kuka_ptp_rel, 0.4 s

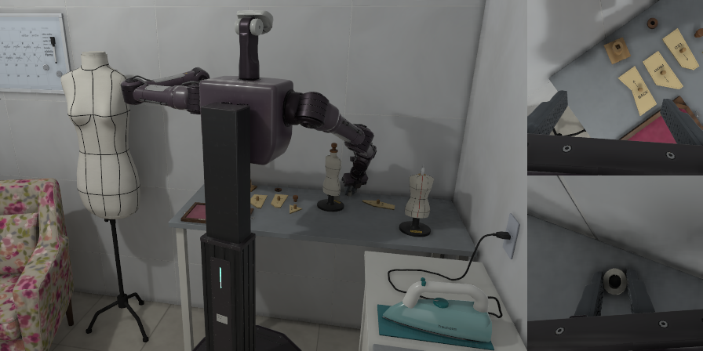R joints 58 24 -75 35 -43 2 -130, 680 -216 19, 37 31 -87, 65 -76 0, 26. L joints 78 96 -67 133 -75 3 -77, 401 332 318, 35 -15 -92, -43 -90 -1, 110. Torso joints 850. Base. Camera -1283 -713 816, 84 42 -34, 44 -90 0

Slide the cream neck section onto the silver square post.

R: PTP_REL {A1 0.42, A2 2.31, A3 0.64, A4 4.23, A5 -1.31, A6 -1.63, A7 1.36}
R: GRIP(21.9)
L: PTP_REL {A1 0.01, A2 0.06, A3 0.01, A4 0.07, A5 0.01, A6 0.01, A7 0.03}
